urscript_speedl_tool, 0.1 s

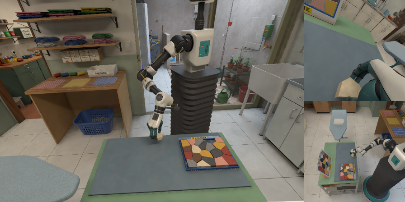R -3 596 629, 0 100 -1, -53 -1 -85, 37, tips 14 21 124, 24 73 125, 6 72 125, -10 42 56, -22 42 51. Base. Camera 674, -3 49 87, 100 6 0

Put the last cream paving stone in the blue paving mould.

speedl(in_tool([0.157, -0.212, -0.001, -0.03, 0.02, 0.45]), a=5)
rq_move(198)
set_thumb([0.000, 0.000, 0.000])
set_index([0.000, 0.000, 0.000])
set_middle([0.000, 0.000, 0.000])
set_ring([0.000, 0.000, 0.000])
set_little([0.000, 0.000, 0.000])
set_base([0.000, 0.000, 0.00])
